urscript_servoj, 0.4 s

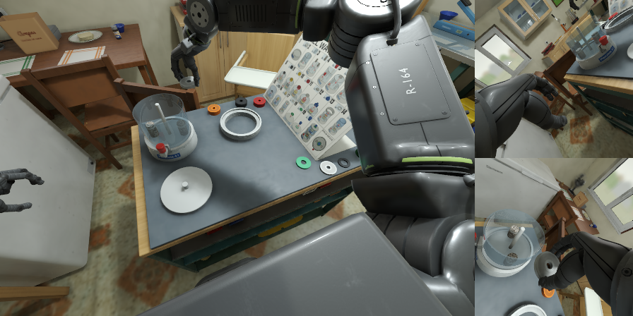R joints 116 25 -116 74 112 -47 6, 642 -74 246, 0 -1 -100, 80 61 -1, 47, tips 13 7 105, 20 67 106, 6 66 105, -9 35 47, -18 35 43. L joints 104 99 -109 124 83 -32 3, 457 351 159, 28 -12 -95, -87 39 -31, 40, tips 13 -13 104, 20 -66 105, 5 -65 105, -8 -34 56, -18 -32 50. Torso joints 692. Base. Head -22 54. Camera 121 -26 533, 55 -22 -81, -37 -93 0
servoj([2.0164, 0.4405, -2.0257, 1.2900, 1.9592, -0.8168, 0.1078]) # right
rq_move(107) # right
set_thumb([0.013, 0.007, 0.105]) # right
set_index([0.020, 0.067, 0.106]) # right
set_middle([0.006, 0.066, 0.105]) # right
set_ring([-0.009, 0.035, 0.047]) # right
set_little([-0.018, 0.035, 0.043]) # right
servoj([1.8162, 1.7355, -1.9067, 2.1661, 1.4437, -0.5548, 0.0448]) # left
rq_move(129) # left
set_thumb([0.013, -0.013, 0.104]) # left
set_index([0.020, -0.066, 0.105]) # left
set_middle([0.005, -0.065, 0.105]) # left
set_ring([-0.008, -0.034, 0.056]) # left
set_little([-0.018, -0.032, 0.050]) # left
set_torso([0.692])
set_base([0.000, 0.000, 0.0000])
set_head([-0.3790, 0.9374])

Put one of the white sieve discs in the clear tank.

servoj([1.9804, 0.1739, -2.0339, 1.1622, 1.9305, -0.7754, 0.2773]) # right
rq_move(153) # right
set_thumb([0.014, 0.026, 0.103]) # right
set_index([0.019, 0.057, 0.104]) # right
set_middle([0.005, 0.056, 0.103]) # right
set_ring([-0.009, 0.036, 0.047]) # right
servoj([1.8168, 1.7350, -1.9061, 2.1679, 1.4415, -0.5556, 0.0481]) # left
set_middle([0.005, -0.066, 0.106]) # left
set_ring([-0.008, -0.034, 0.055]) # left
set_little([-0.017, -0.032, 0.050]) # left
set_base([0.000, 0.000, 0.0001])
